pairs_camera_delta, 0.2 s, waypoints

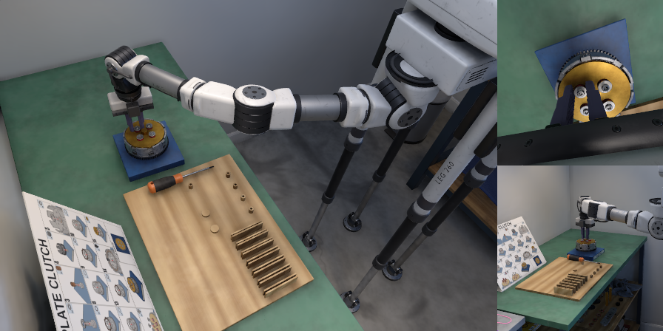R -329 -117 1125, -7 62 78, 93 -25 28, 19. Base. Camera 933, 7 -62 -78

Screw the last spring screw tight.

position x=+1 y=-1 z=+1 rotation rx=+0.1 ry=-0.1 rz=-0.1 grip=+15 | base forward=+0 left=+0 turn_left=+0.0
